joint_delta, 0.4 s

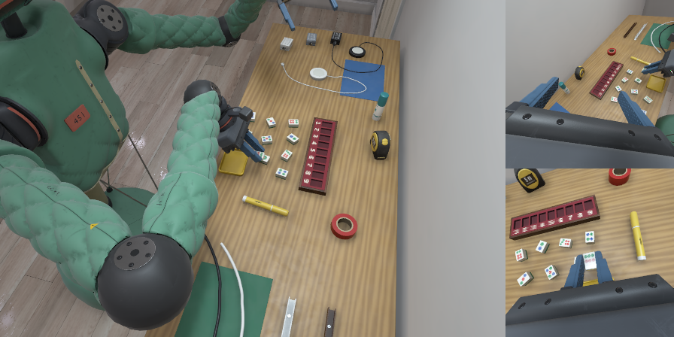R joints 106 25 -103 134 -123 90 112, 600 36 68, 65 0 -76, 0 -100 0, 21. L joints 40 53 1 124 -90 84 -26, 668 354 290, 57 -64 -51, -82 -45 -36, 110. Torso joints 474. Camera 741 -577 808, -15 60 -79, 97 25 0

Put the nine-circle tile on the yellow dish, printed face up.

R490466496554498545577496 L501500499500500500500500
